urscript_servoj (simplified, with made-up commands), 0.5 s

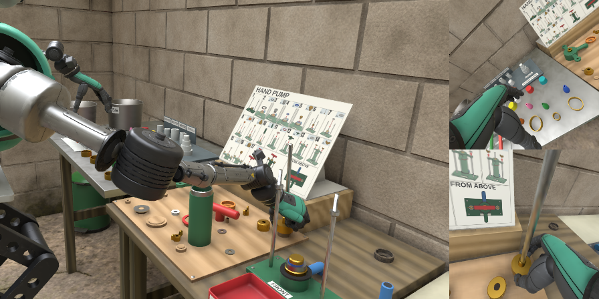R joints 63 47 -74 67 45 -34 79, 682 -315 38, 26 38 -89, 84 -55 2, 39, tips 14 20 124, 24 74 125, 6 73 125, -10 40 62, -21 40 56. L joints -10 55 34 138 59 -90 23, 385 348 241, 0 0 -100, -100 0 0, 96, tips 15 12 123, 21 -106 124, 4 -106 125, -12 -107 122, -28 -104 102. Torso joints 262. Camera -24 -956 501, 58 77 -27, 81 -59 6
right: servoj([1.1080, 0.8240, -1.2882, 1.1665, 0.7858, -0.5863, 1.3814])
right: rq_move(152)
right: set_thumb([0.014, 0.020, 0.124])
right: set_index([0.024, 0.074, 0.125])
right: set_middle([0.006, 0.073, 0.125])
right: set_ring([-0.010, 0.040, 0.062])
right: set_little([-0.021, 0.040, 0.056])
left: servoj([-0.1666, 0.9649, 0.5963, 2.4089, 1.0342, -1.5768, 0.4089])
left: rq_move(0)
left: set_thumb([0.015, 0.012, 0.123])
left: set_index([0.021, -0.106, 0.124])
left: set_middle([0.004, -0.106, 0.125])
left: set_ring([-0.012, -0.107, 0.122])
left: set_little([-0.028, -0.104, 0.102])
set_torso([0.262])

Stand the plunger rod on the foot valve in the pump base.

right: servoj([1.2357, 1.0168, -1.2297, 1.4891, 0.8174, -0.8794, 1.4797])
right: rq_move(191)
right: set_thumb([0.018, 0.048, 0.116])
right: set_index([0.022, 0.058, 0.122])
right: set_middle([0.005, 0.059, 0.120])
right: set_ring([-0.010, 0.040, 0.058])
right: set_little([-0.021, 0.041, 0.052])
left: servoj([-0.1694, 0.9616, 0.5995, 2.4100, 1.0335, -1.5770, 0.4062])
